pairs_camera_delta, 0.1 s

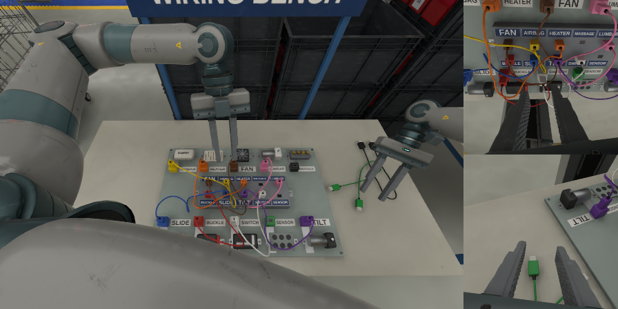R 445 119 590, -38 89 25, -85 -44 28, 45. L -15 3 504, 8 86 50, 98 -15 10, 33. Base. Head 19 57. Camera 644, 0 -54 -84

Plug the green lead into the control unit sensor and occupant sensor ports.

R: position x=+3 y=+14 z=+26 rotation rx=-4.6 ry=-6.8 rz=-6.9 | L: position x=+0 y=+0 z=+0 rotation rx=-0.1 ry=+0.1 rz=-0.1 | base forward=+0 left=+0 turn_left=+0.0
